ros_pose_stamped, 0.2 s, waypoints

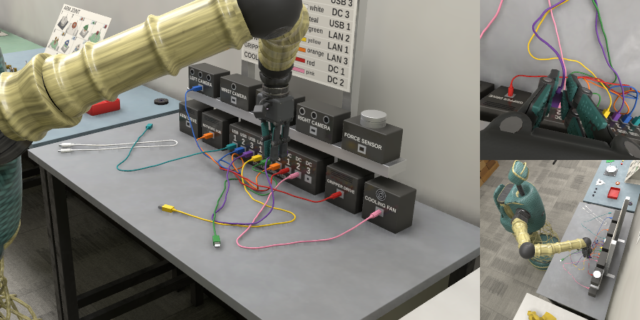R 736 -307 147, 2 -1 -100, 12 99 -1, 15. Camera -379 -1265 751, 66 64 -39, 70 -71 1
pose: {position: {x: 0.7356, y: -0.3074, z: 0.1470}, orientation: {x: 0.059, y: 0.998, z: -0.006, w: 0.012}}
gripper: {position: 0.0150}

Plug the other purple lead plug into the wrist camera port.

pose: {position: {x: 0.7456, y: -0.2495, z: 0.1564}, orientation: {x: 0.059, y: 0.998, z: -0.003, w: 0.012}}
gripper: {position: 0.0000}
